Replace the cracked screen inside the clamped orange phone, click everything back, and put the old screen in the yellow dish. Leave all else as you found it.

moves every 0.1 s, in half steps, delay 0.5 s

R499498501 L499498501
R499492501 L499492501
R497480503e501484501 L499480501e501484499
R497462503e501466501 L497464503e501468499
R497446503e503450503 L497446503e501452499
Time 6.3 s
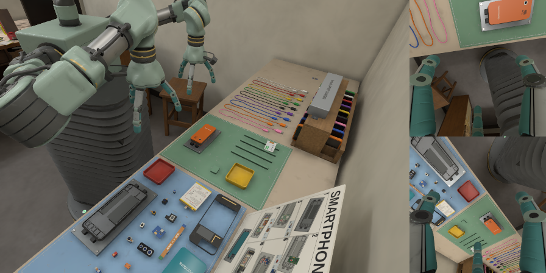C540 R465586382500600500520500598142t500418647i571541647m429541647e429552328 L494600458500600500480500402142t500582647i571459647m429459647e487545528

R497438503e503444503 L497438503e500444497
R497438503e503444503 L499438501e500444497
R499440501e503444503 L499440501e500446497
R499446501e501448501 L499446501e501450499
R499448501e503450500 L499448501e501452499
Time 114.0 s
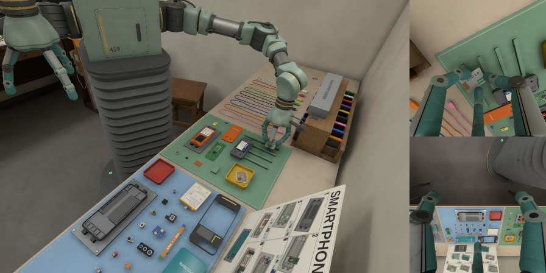C540 R411563373500600500589500545142t500418647i571541647m429541647e345529368 L571631408497600491452490413029t500520645i521490646m479490647e560559482

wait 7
L490492501
L480488502499500501500
L452488505496502504500
L425492509494502506500
L397496511491502506500
L381498512490502507500
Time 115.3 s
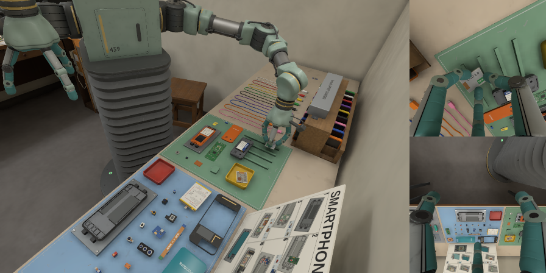C540 R411563373500600500589500545142t500418647i571541647m429541647e345529368 L571631408497600491452490413029t500520645i521490646m479490647e560559482

L372498512491504508500
L370496512490504510500
L371496513490504510500
L371496513490504510500
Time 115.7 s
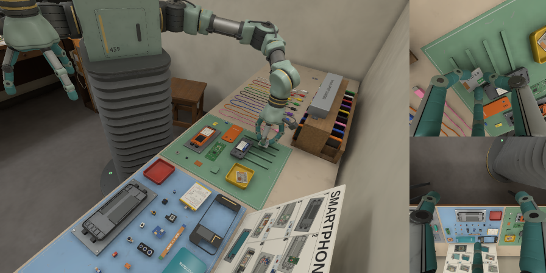C540 R411563373500600500589500545142t500418647i571541647m429541647e345529368 L562630408495599488452487413029t500520645i521490646m479490647e560558484

L372498512490504510500
L372498512491504508500
L378498512491504508500
L388496511491504508500
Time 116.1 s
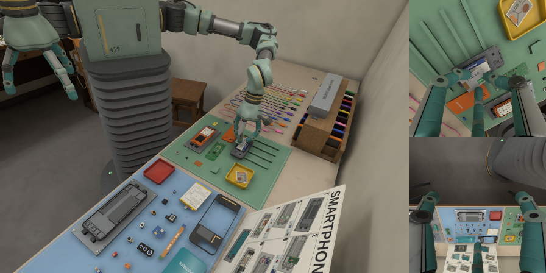C540 R411563373500600500589500545142t500418647i571541647m429541647e345529368 L540630410490598483451480415029t500520645i521490646m479490647e561560488

L415502510493502507500
L445506506
L473506504
hold
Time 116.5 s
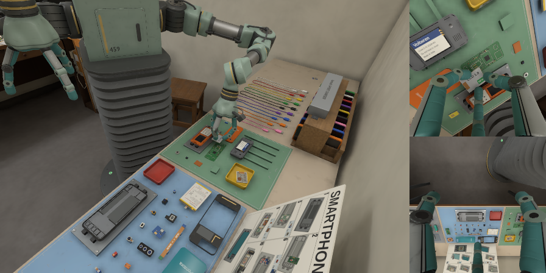C540 R411563373500600500589500545142t500418647i571541647m429541647e345529368 L517630412485596477450473418029t500520645i521490646m479490647e560564487

hold
hold
hold
L500498503
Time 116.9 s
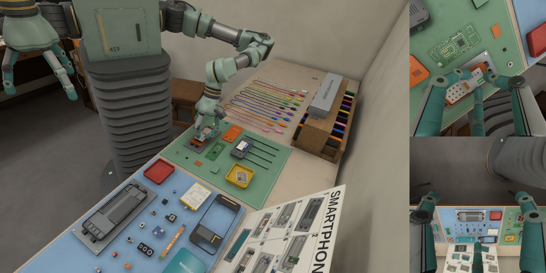C540 R411563373500600500589500545142t500418647i571541647m429541647e345529368 L503631413482595474450468420029t500520645i521490646m479490647e559568483

hold
L501500501
hold
hold
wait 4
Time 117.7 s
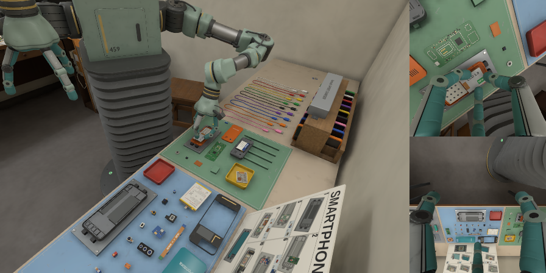C540 R411563373500600500589500545142t500418647i571541647m429541647e345529368 L503631413481595474450468420029t500520645i521490646m479490647e559569482

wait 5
L499502504
L499506504499500501500
hold
hold
Lt500502500i496500498m504500498
Lt500505501i499498499m500498499
Lt500507502i502496500m498496500
L499498501m498496501
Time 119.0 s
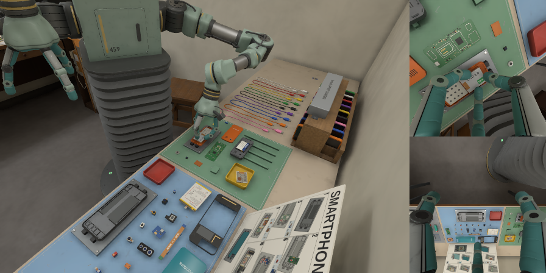C540 R411563373500600500589500545142t500418647i571541647m429541647e345529368 L503632413481595474450467420029t500520645i521490646m479490647e558569483

hold
Lt500501500i503498501m498499500
Li503498501
Lm497499500
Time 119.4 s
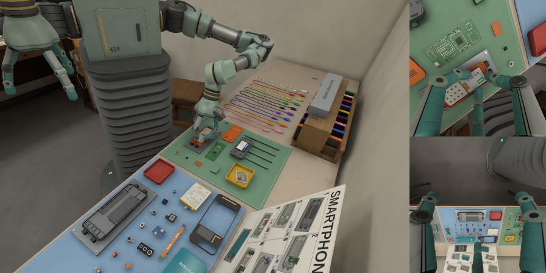C540 R411563373500600500589500545142t500418647i571541647m429541647e345529368 L503632413481594473450467420032t500523646i522489646m478489646e558570483

Li503497501
hold
Li504497502m498499501
Lt500501500m497499501
L500492503i505497502m497498501
L501484501
L500470500i505497501
L499462501i502499500m501500500
L497468503i498501499
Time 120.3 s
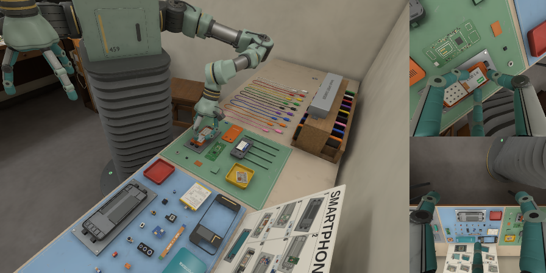C540 R411563373500600500589500545142t500418647i571541647m429541647e345529368 L503632413481594473450467420038t500527647i523487646m477486646e559570483

Li497502499m502501500
L499494501m501501500
hold
hold
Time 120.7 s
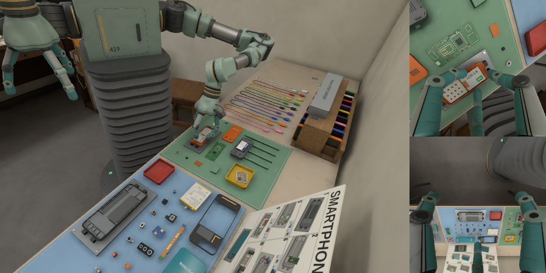C540 R411563373500600500589500545142t500418647i571541647m429541647e345529368 L503629413481594473450467420044t500528647i527484648m474485647e559568483

L507504513509502492500t500508500i507496500m493496500
L512510524519502485500t500516500i513492500m486492500
L519516534527502479500i512493500
L522520537532502478500
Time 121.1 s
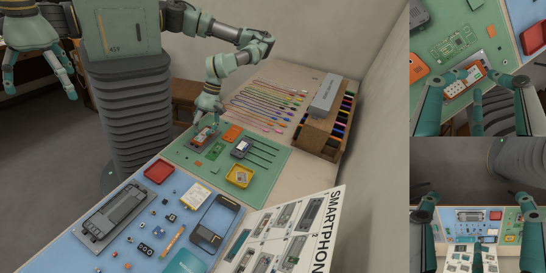C540 R411563373500600500589500545142t500418647i571541647m429541647e345529368 L503626413481594473450467420041t500528647i525486647m476486647e559567483

L523520539532502478500
L522522534527502479500
L514524526519502485500
L507526513
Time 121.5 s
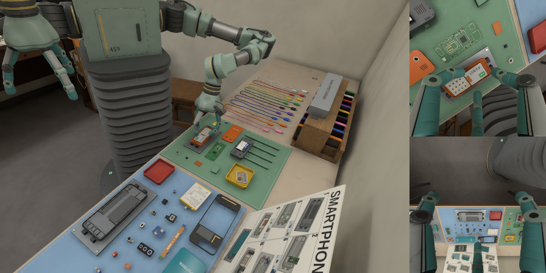C540 R411563373500600500589500545142t500418647i571541647m429541647e345529368 L505628416486597480448475418061t500540647i533481647m467481647e559566481

L501526507
L501532507
L501532507
hold
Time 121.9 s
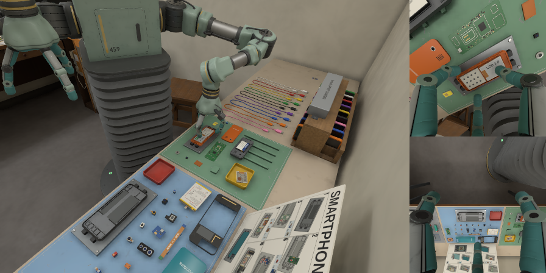C540 R411563373500600500589500545142t500418647i571541647m429541647e345529368 L509632422498600497445497416072t500544647i538478647m462478647e558563475

L501516507t500501502
L501502507t500502503
L497484500
L490468490
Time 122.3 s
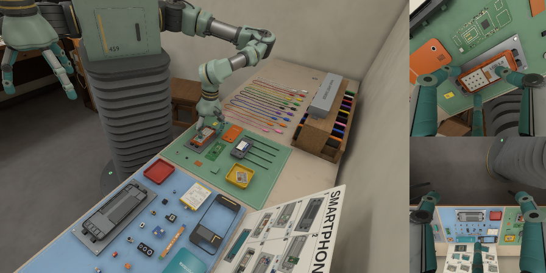C540 R410563373500600500589500545142t500418647i571541647m429541647e345529368 L509634422499600496445497417071t500543645i538478647m462478647e557564475

L485460481
L483462480t500499500
L488476487t500499499
L493488496
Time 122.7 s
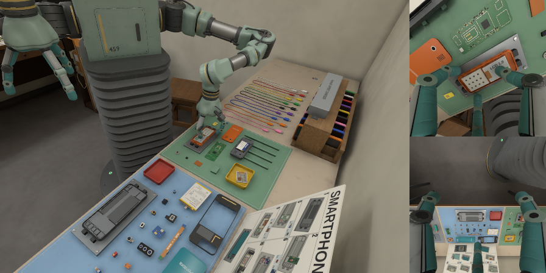C540 R410563373500600500589500545142t500418647i571541647m429541647e346529368 L509633423499600497445497417072t500544646i538478647m462478647e558564476

hold
hold
L506498489497500503500t500495500i496502500m504502500
L512500472493500504500t500488500i490506500m510506500
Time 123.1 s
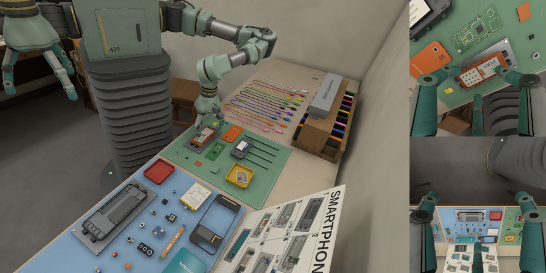C540 R411563373500600500589500545142t500418647i571541647m429541647e345529368 L507628420500600500445500417072t500544648i538478647m462478647e556560470

L524504450487500510500t500489498i486508497m514508497
L532508430483500511500t500498500i498501500m502501500
L538510419480500514500t500497499i497502499m503502499
L538508416479500512500t500482495i480511492m520511492
L530512433483500511500t500498501i499501501m501501501
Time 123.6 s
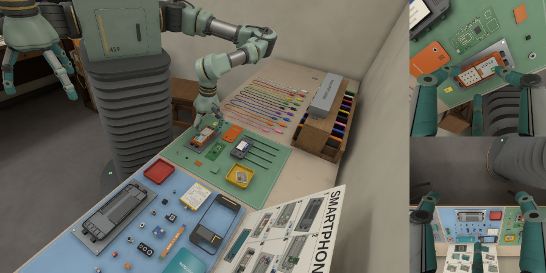C540 R411563373500600500589500545142t500418647i571541647m429541647e345529368 L507627419500600499445500417070t500543647i537478647m463478647e556560469

L519516454487500507500t500492498i490506497m510506497
L509512478t500509503i510494504m490495504
hold
Lt500507502
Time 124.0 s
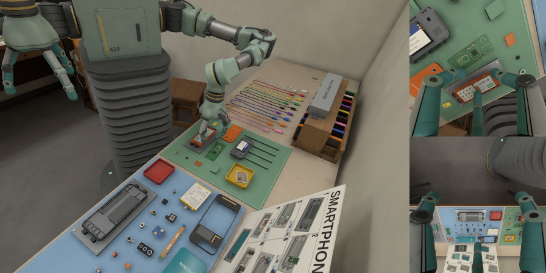C540 R411563373500600500589500545142t500418647i571541647m429541647e345529368 L512629407494599491445489417051t500534646i529483646m471483646e556562470

hold
Lm499499500
L500500503500498500500i501500500
L500514506500494500500
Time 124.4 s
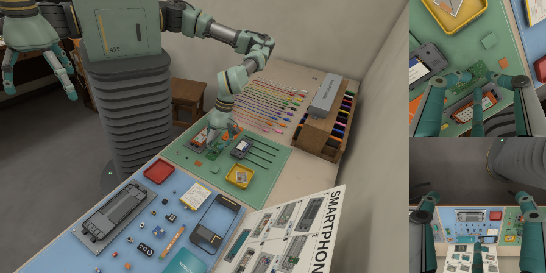C540 R411563373500600500589500545142t500418647i571541647m429541647e345529368 L516631397488598483446479418031t500525645i519489644m480489644e555566470

L500526508500490500500
L498532510
L498526507500494500500
hold
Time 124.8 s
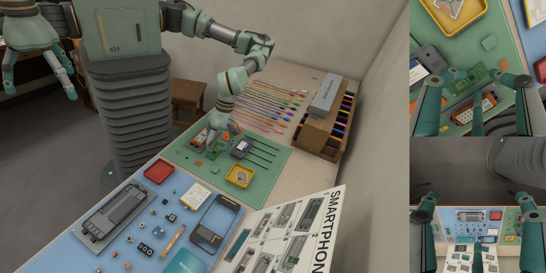C540 R411563373500600500589500545142t500418647i571541647m429541647e345529368 L516631397488598482446479418048t500532647i527484647m472484647e555566470

hold
hold
Lt500495500i496502500m503502500
L499500501t500494500m504502500
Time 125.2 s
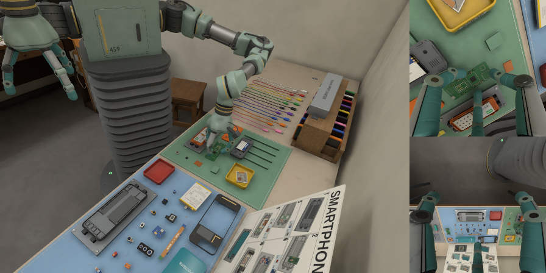C540 R411563373500600500589500545142t500418647i571541647m429541647e345529368 L516636398489598482450479416048t500532647i528484647m472484647e555568470

Lt500494500i496502500m504502500
Lt500495500i496502500m504502500
Li496502500m504502500
Lt500498499i497501499m503501499
Lt500496498i493503497m507504497
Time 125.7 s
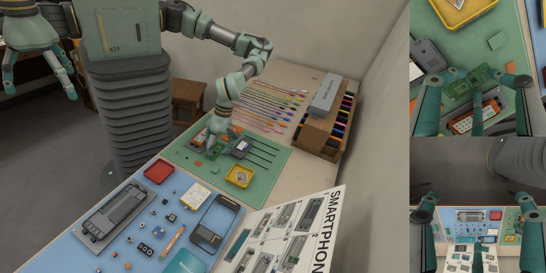C540 R411563373500600500589500545142t500418647i571541647m429541647e345529368 L516637398489598482451479416046t500531647i527485646m473485646e555569470

Lt500493497i489505496m511505496
Li489505496m511505496
hold
hold
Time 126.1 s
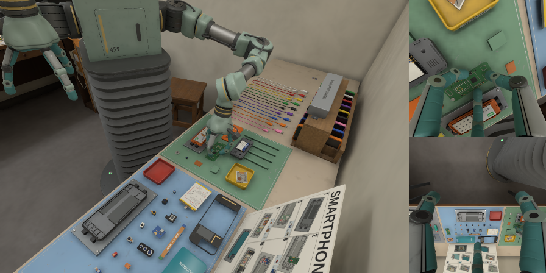C540 R411563373500600500589500545142t500418647i571541647m429541647e345529368 L516637398489598482451479416037t500524647i524487647m476487647e555569470

hold
hold
hold
hold
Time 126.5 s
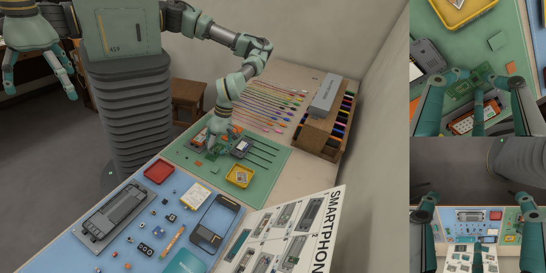C540 R411563373500600500589500545142t500418647i571541647m429541647e345529368 L516637398489598482451479416031t500517644i524489646m476490646e555569470

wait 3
L499492501
L499486501
L499474501
L500466503
L499460501
L499462501
L499472501
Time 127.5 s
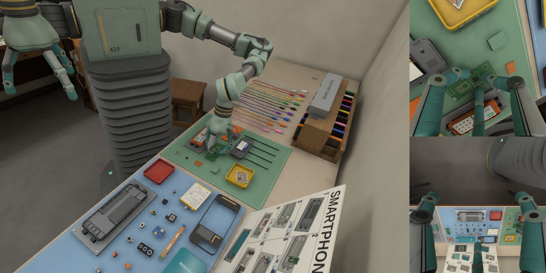C540 R411563373500600500589500545142t500418647i571541647m429541647e345529368 L516637398489598482451479416030t500516644i524490646m476490646e555569470

hold
hold
hold
L491496514501502499500t500501500i490502497m510501497
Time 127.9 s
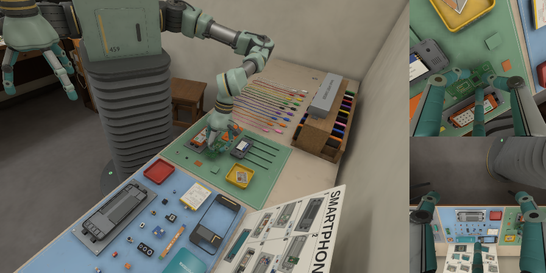C540 R411563373500600500589500545142t500418647i571541647m429541647e345529368 L516633398489598482451479416030t500516644i524490646m476490646e556567471

L481496529t500502500i491501497m509501497
L465496553503506497500t500502501i492500498m508500498
L453496570504508499500t500502501i493500498m507500498
L448496575506508497500
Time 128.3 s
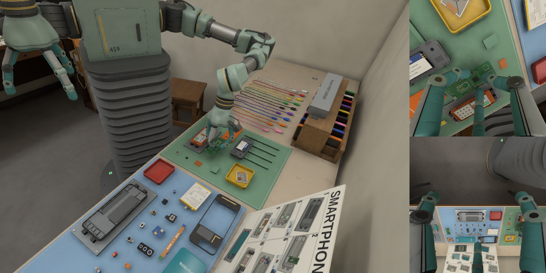C540 R411563373500600500589500545142t500418647i571541647m429541647e345529368 L516629398489598482451479416030t500516644i524490646m476490646e556565470

L451498570506508497500
L465504550t500501500i494500498m506500498
L480510531
L491510514
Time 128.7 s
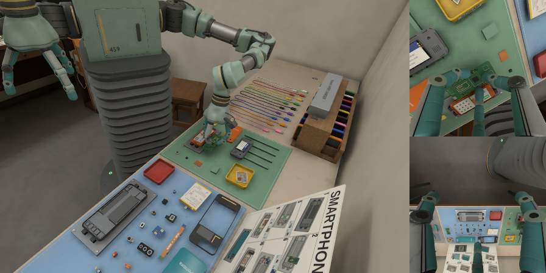C540 R411563373500600500589500545142t500418647i571541647m429541647e345529368 L512629404490598483449481416031t500518644i524490646m476490646e556565472

Lm506500498
L499500501
hold
hold
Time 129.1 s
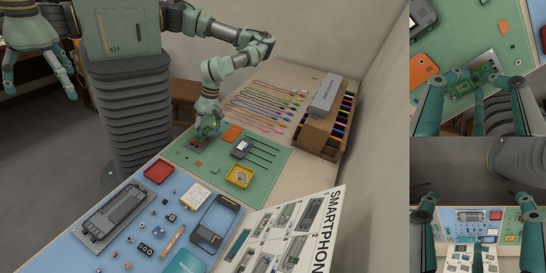C540 R410563373500600500589500545142t500418647i571541647m429541647e345529368 L505629415491599486445483418032t500520645i524490646m476490646e557565475

L499502501
L499506499501500499500
hold
Lt500501500
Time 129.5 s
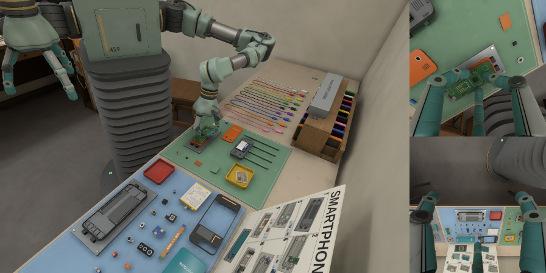C540 R411563373500600500589500545142t500418647i571541647m429541647e345529368 L504631416491599487445484418033t500520645i524489646m476489646e557566475

Lt500503501i496499499m504499499
Lt500508502i500496500m500497500
Lt500511502i503495501m497495501
L500498503i504495501
Lm497497500
